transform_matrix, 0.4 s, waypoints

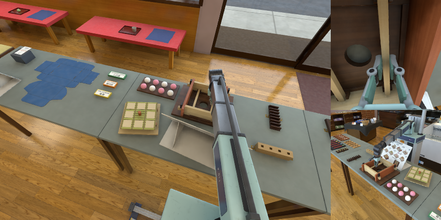R 786 120 61, 0 -18 -98, -1 -98 18, 13. Base. Camera 25 195 886, 57 20 -79, 33 -94 0
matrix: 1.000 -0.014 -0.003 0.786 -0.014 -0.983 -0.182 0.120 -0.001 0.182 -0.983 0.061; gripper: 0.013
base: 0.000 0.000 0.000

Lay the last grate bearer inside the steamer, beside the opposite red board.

matrix: 1.000 -0.014 0.001 0.786 -0.014 -1.000 -0.005 0.117 0.001 0.005 -1.000 0.055; gripper: 0.000
